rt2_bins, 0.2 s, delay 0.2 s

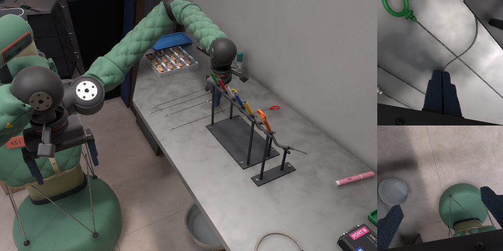R 630 116 186, 0 0 -100, 0 -100 0, 110. L 368 657 23, -8 -5 -100, 52 -86 0, 0. Camera 1206 145 710, -70 33 -63, 45 89 -3

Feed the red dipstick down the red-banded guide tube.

0 128 128 128 128 128 128 0 128 129 128 128 128 128 255
